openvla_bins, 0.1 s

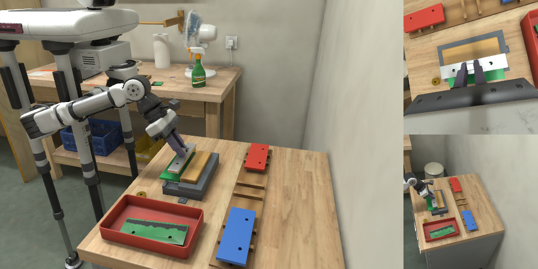R -58 49 849, 55 80 24, -29 46 -84, 15. Base. Camera 522, -2 -89 -46

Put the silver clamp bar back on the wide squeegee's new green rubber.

128 130 129 128 128 128 19 128 128 128
